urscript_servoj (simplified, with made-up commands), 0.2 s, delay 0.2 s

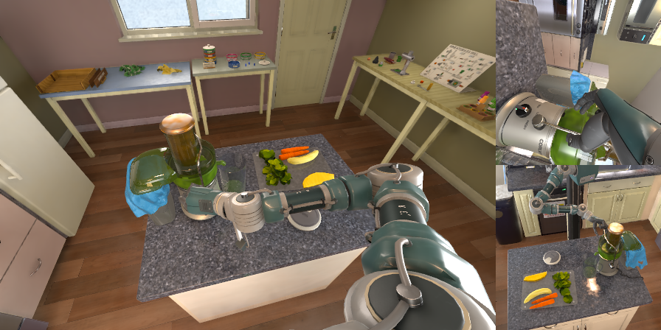R joints 51 59 -81 128 -5 -43 7, 522 -91 223, 84 -18 -51, 24 97 4, 47, tips 15 16 124, 24 78 125, 6 78 125, -10 40 66, -22 39 59. Torso joints 916. Base. Head -28 45. Camera 124 -43 726, 62 -33 -71, -47 -88 0
servoj([0.8906, 1.0261, -1.4182, 2.2303, -0.0934, -0.7420, 0.1235])
rq_move(131)
set_thumb([0.015, 0.016, 0.124])
set_index([0.024, 0.078, 0.125])
set_middle([0.006, 0.078, 0.125])
set_ring([-0.010, 0.040, 0.066])
set_little([-0.022, 0.039, 0.059])
set_torso([0.916])
set_base([0.000, 0.000, 0.0000])
set_head([-0.4933, 0.7839])

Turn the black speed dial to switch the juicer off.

servoj([0.5400, 0.9264, -1.3050, 1.9613, -0.7104, -0.5110, 0.3729])
set_ring([-0.010, 0.040, 0.067])
set_little([-0.021, 0.039, 0.059])
set_torso([0.914])
